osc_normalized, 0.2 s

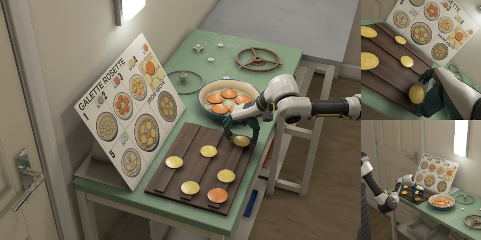R 423 -416 41, -1 0 -100, 90 -44 0, 59, tips 15 10 124, 24 84 125, 6 84 125, -10 41 66, -22 39 59. Base. Camera 694 721 1033, -6 -78 -63, -100 7 0

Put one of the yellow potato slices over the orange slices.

[0.002, 0.001, -0.056, 0.007, -0.002, 0.001, -0.05, 0.000, 0.028, 0.000, 0.000, -0.017, 0.000, 0.000, -0.022, 0.000, 0.000, 0.000, 0.000, 0.000, 0.000, 0.000, 0.000, 0.000, 0.000]
